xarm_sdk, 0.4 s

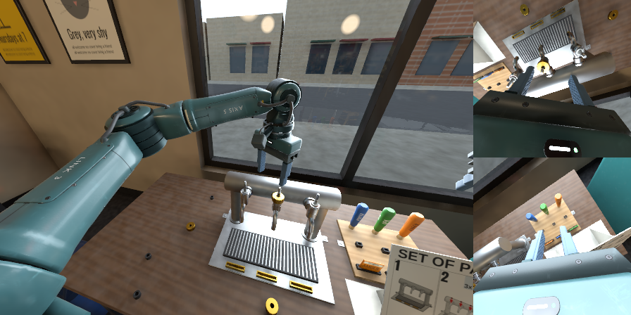R 498 -404 380, 49 -18 -85, -34 -94 1, 31. L 488 24 343, 2 0 -100, 59 80 1, 69. Base. Head 15 30. Camera 116 23 607, 83 23 -51, 26 -96 0
right.set_servo_cartesian([497.9, -404.2, 379.8, 179.6, -31.3, -19.8])
right.set_gripper_position(239)
left.set_servo_cartesian([487.8, 23.7, 343.1, 179.4, 0.8, 143.6])
left.set_gripper_position(531)
base.move(0.0, 0.0, 0.0)
head.move(15.3, 30.4)

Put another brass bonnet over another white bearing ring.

right.set_servo_cartesian([497.9, -403.8, 380.0, 179.6, -31.3, -19.8])
left.set_servo_cartesian([476.0, 117.1, 330.2, 179.8, 0.7, 159.0])
base.move(-0.1, 0.0, 0.0)
